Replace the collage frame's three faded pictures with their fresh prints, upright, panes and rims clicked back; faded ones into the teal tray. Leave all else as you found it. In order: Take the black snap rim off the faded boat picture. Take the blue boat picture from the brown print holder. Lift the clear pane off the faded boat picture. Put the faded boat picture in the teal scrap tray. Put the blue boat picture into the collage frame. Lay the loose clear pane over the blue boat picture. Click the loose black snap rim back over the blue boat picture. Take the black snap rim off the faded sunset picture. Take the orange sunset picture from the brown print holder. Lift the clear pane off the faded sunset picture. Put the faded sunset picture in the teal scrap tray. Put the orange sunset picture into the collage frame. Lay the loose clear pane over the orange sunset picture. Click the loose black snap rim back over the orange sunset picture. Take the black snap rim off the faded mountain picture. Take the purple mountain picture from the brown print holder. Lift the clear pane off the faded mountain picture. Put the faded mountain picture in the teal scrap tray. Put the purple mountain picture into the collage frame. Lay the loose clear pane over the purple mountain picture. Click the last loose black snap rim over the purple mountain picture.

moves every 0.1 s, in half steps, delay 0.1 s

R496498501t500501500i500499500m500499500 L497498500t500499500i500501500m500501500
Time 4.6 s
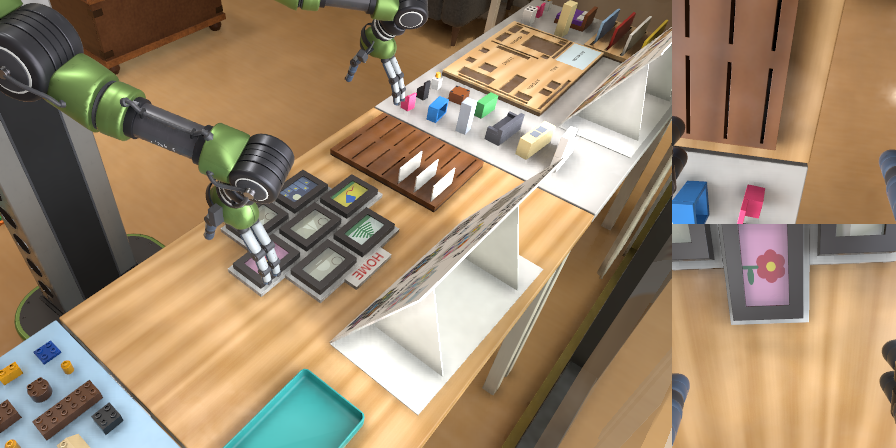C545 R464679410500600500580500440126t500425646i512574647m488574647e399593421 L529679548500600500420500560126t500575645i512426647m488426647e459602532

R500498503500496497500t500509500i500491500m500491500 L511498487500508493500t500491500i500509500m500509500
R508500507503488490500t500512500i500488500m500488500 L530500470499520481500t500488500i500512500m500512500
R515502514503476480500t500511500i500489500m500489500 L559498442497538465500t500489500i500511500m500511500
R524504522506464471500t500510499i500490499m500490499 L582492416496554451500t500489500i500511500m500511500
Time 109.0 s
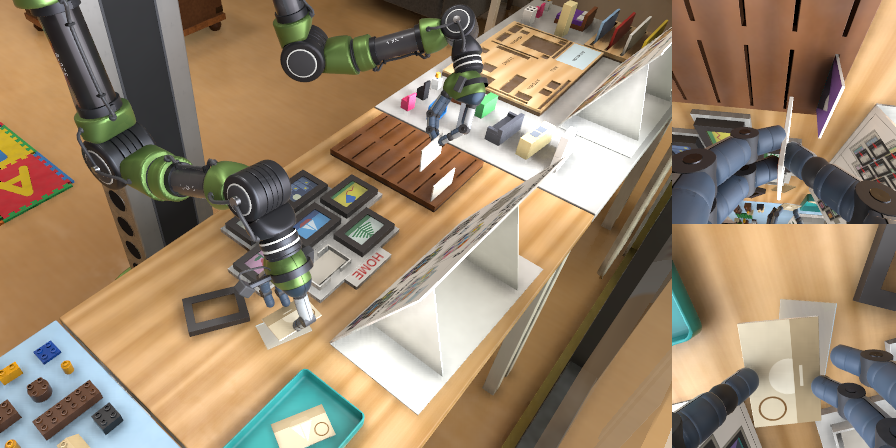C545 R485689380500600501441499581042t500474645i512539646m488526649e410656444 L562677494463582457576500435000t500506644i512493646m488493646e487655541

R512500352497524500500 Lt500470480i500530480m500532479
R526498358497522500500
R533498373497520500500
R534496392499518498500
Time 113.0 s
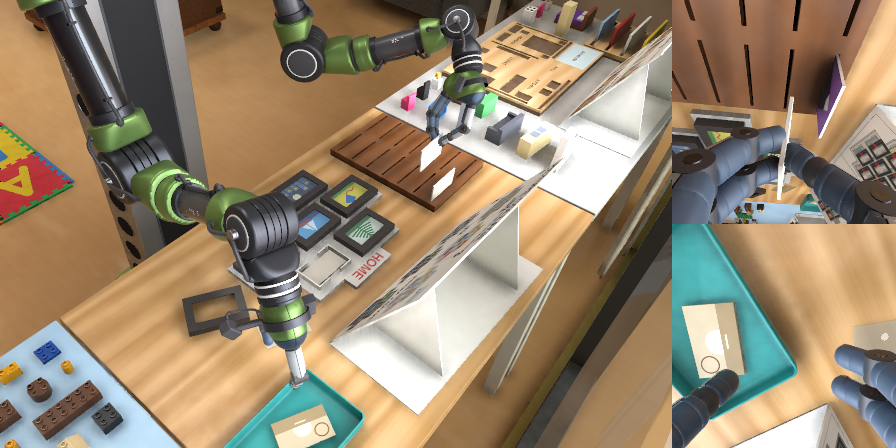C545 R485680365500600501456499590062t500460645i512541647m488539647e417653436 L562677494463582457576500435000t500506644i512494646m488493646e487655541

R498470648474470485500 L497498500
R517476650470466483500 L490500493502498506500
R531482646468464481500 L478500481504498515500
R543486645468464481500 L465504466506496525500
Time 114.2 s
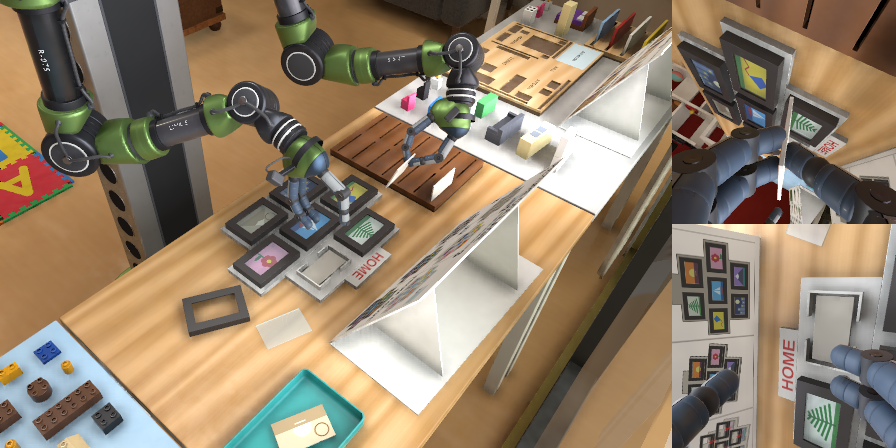C545 R503673432539583461426554541062t500460645i512540647m488539647e385658457 L543679475430560461570546445000t500507644i512494646m488493646e489653535

R549494636470466480500 L436508441512492546500
R545494624474468482500 L441506444512492543500
R537494607476472485500 L446506451511492539500
R528496581482478489500 L456504461508494531500
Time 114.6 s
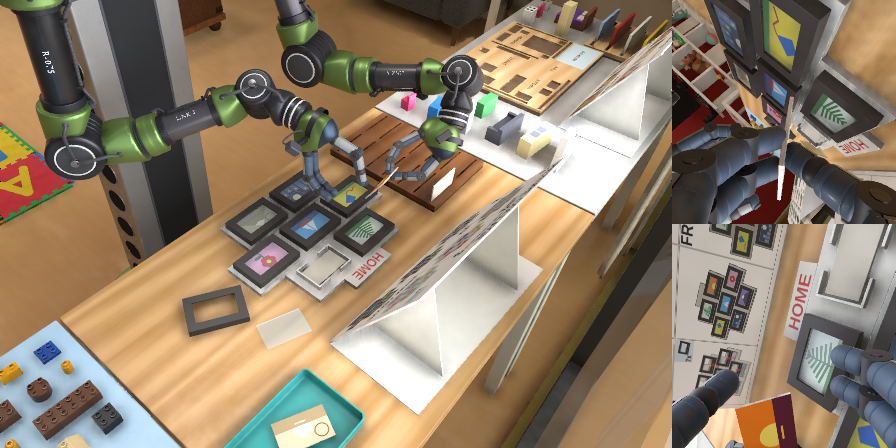C545 R511672452554572457427566518062t500460645i512540647m488539647e386658455 L533680466419544461558565451000t500507644i512494646m488493646e490653532

R520496557487484492500 L468504471506494521500
R511498534 L480500483502496513500
L490500493502498506500
R500500507499498498500
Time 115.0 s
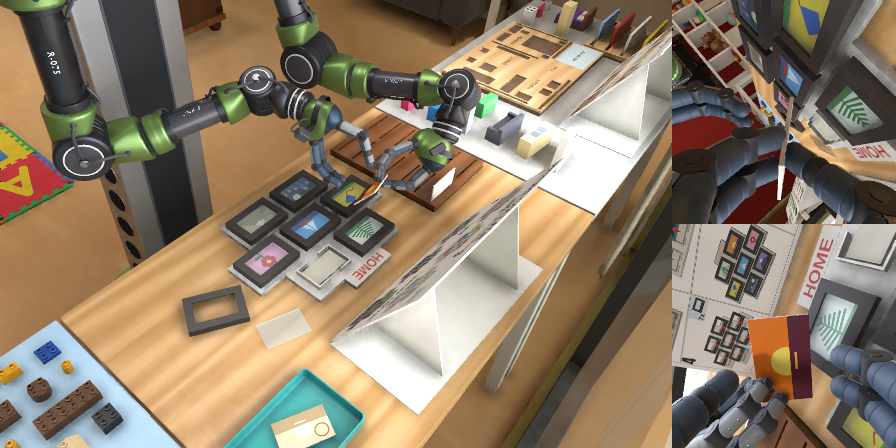C545 R514672460559568457428569509062t500460645i512540647m488539647e388658455 L529680462416537460553572454000t500507644i512494646m488493646e490653531

hold
hold
hold
R505506494502500499500
R513516488
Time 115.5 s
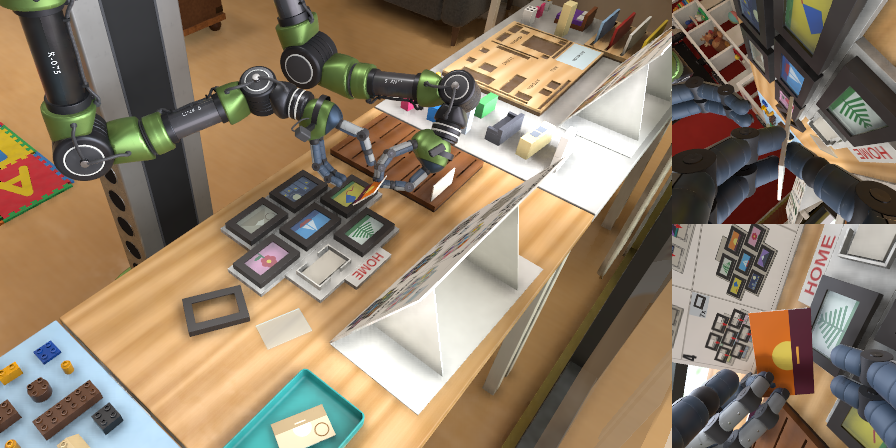C545 R514672460560568457428569509062t500460645i512540647m488539647e388658455 L529680462416537460553572455000t500507644i512494646m488493646e490653531

R520524483503498498500
R521526482
R520526483
R516522485 L497498500
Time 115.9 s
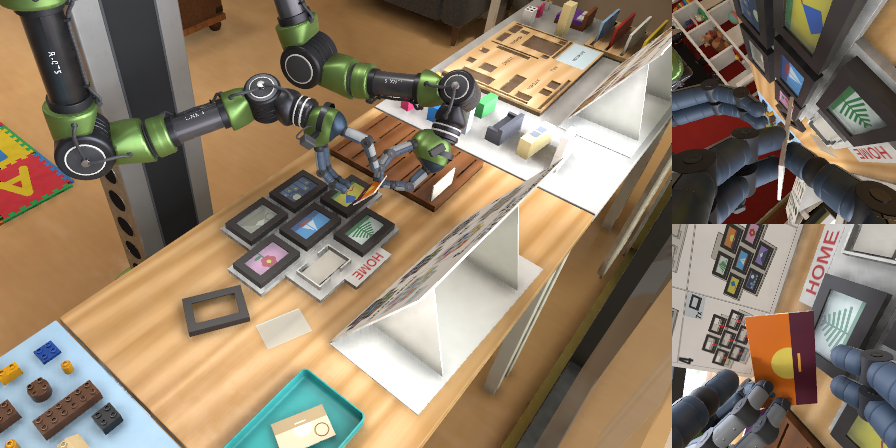C545 R517675457561568458429569509062t500460645i512540647m488539647e389658456 L529680462416537460553572455000t500507644i512494646m488493646e490653531

R512516489
R508512491
hold
hold
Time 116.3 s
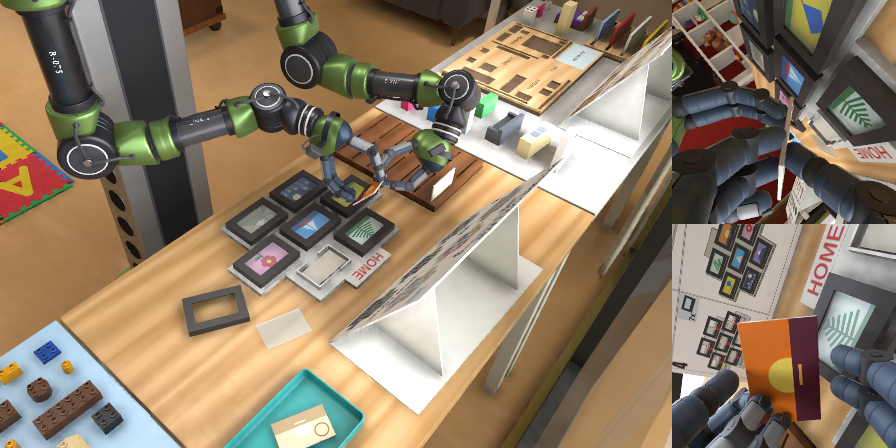C545 R520678456561568459429570509062t500460645i512540647m488539647e390658456 L529680462416537460553572455000t500507644i512494646m488493646e490653531

hold
hold
R498498501t500509500m500490500
Rt500516500m500482500
hold
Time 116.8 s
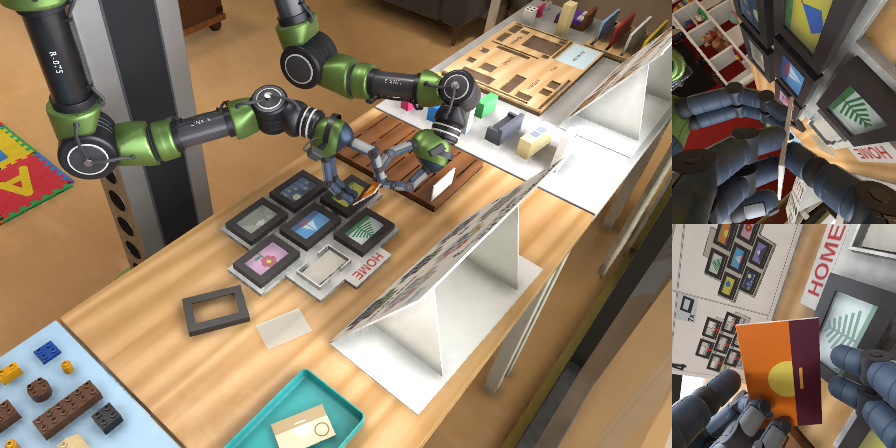C545 R520679455561568459429570509051t500467645i512540647m488532647e391658456 L529680462416537460553572455000t500507644i512494646m488493646e490653531

hold
Rt500509500m500489499
Rt500510499m500485498
Rt500512499m500481496
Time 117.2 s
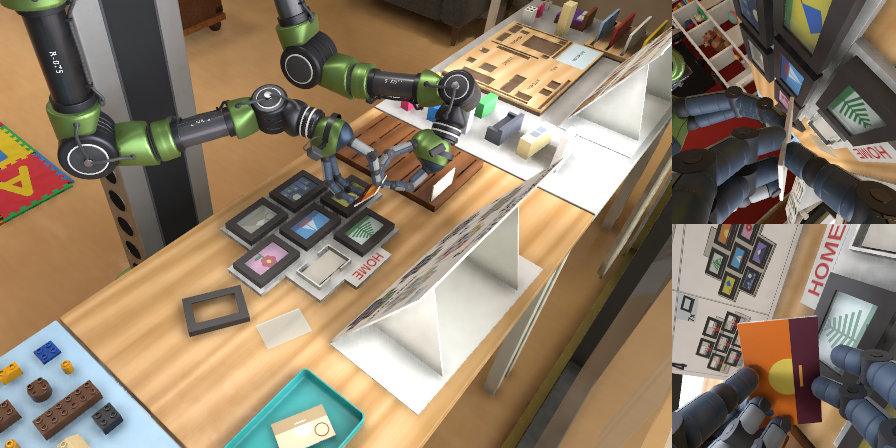C545 R520678456561568459429570509042t500474646i512540647m488526648e391658456 L529680462416537460553572455000t500507644i512494646m488494646e490653531

Rt500513497m500476493
Rt500514496m500473491
Rt500515494
hold
hold
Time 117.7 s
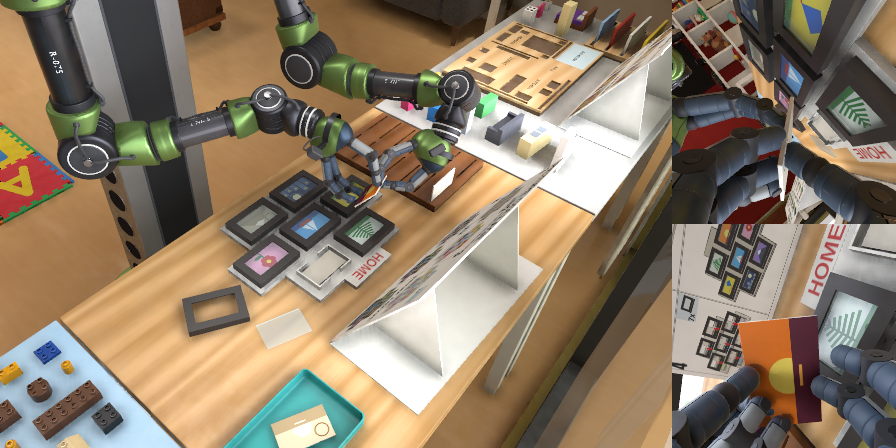C545 R520678456561568459429570509041t500474647i512540647m488526649e390658456 L529680462416537460553572455000t500507644i512494646m488494646e490653531

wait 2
Lt500484492i500517491m500517491
Lt500499500i500501500m500501500
Lt500501500i500499500m500499500
Lt500502500i500497500m500497500
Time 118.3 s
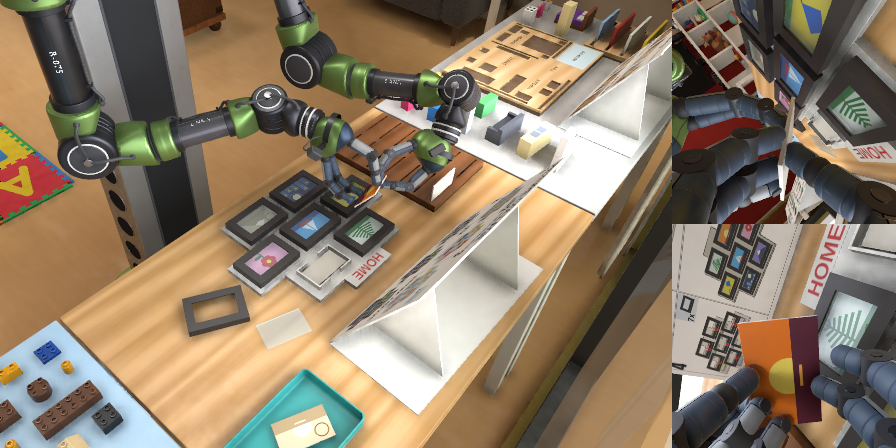C545 R520678455561568459429569509041t500474646i512540647m488526649e391658456 L529680462416537460553572455000t500508645i512492646m488492646e490653531

Lt500503499i500497499m500497499
Lt500508500i500492500m500492500
Lt500509500
Li500494501m500494501
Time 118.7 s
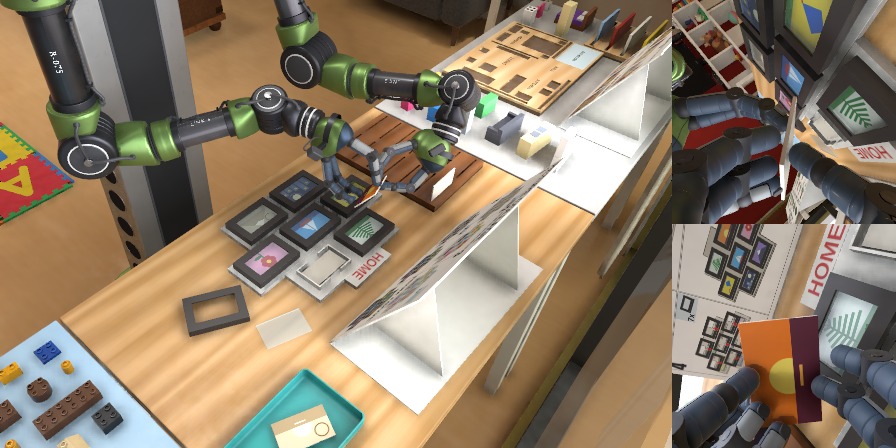C545 R520679455561568459429570509041t500474646i512540647m488526649e391658456 L529680462416537460553572455012t500515645i512486646m488486646e490653531

hold
Lt500501500
Li500499500m500499500
hold
L504498502
L512494506
L524488512
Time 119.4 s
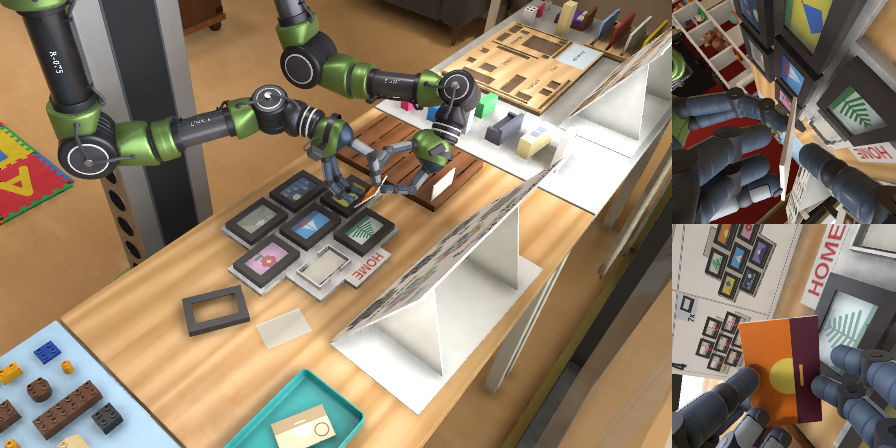C545 R520679455561568459429570509041t500474646i512540647m488526649e391658456 L530680462416537460553572455019t500519645i512483647m488483646e490653531

L536482518
L540480520496506495500
L536480518492514486500
R495500494504502502500 L528484511486524478500
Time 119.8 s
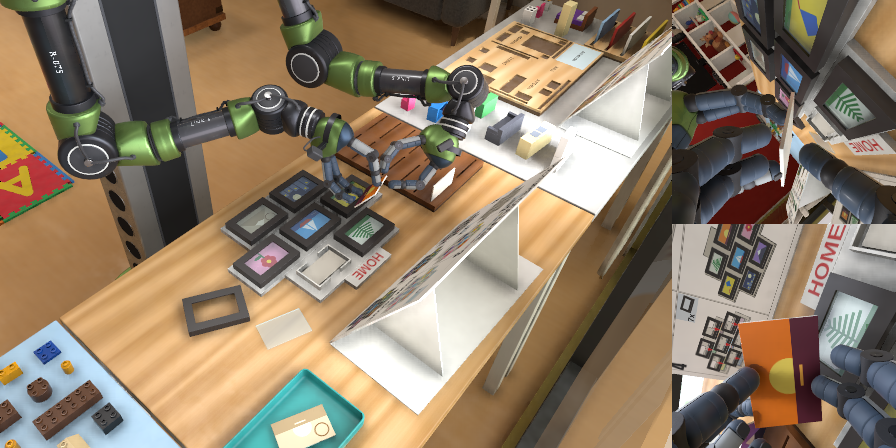C545 R520679455561568459429570509041t500474646i512540647m488526649e391658456 L535678465416537461553571453019t500519645i512483647m488483646e495651530

R489504486509506508500 L519486508483530470500
R482508473518512517500 L515488506481532467500
R477512462525518524500 L513490508481534467500
R474514455530520527500 L512490509481534467500
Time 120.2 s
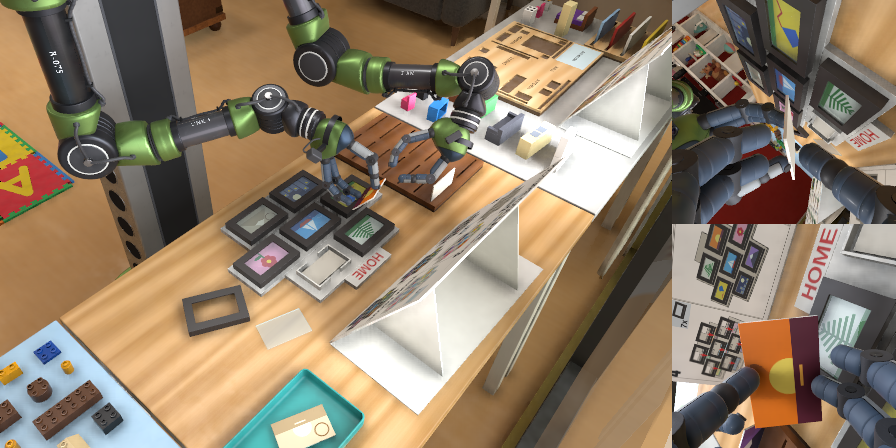C545 R519680453556573460426565516041t500474646i512540647m488526649e391658456 L539676467417547470554558439019t500519645i512483647m488483646e497650529

R471516454532522529500 L512490509481534467500
R470516453533522531500 L512490509479534466500
R470516453533522531500 L510490510479534466500
R471514452533522531500 L508492511479534466500
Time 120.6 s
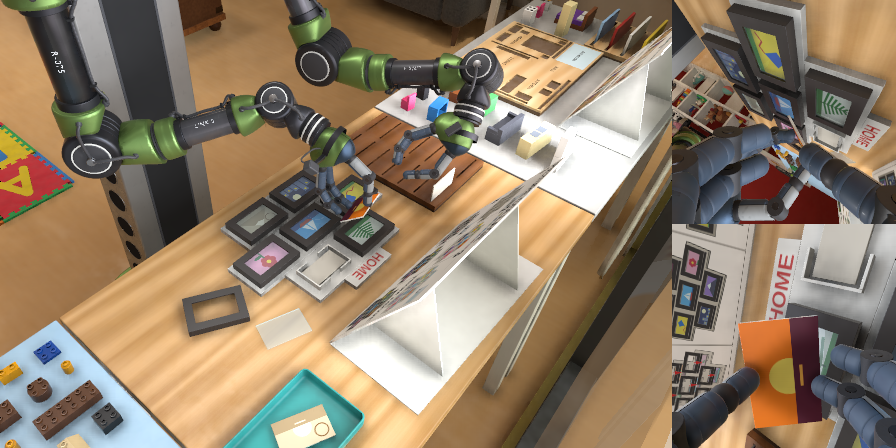C545 R514683446538587469420548535041t500474646i512540647m488526649e395658457 L541675468422559480551541424019t500519645i512483647m488483646e498649528

R470516450533522531500 L507492512482534466500
R470516450533522531500 L505494514482536466500
R470516450533522531500 L504494515482536466500
R469516451533520531500 L500496517481536467500
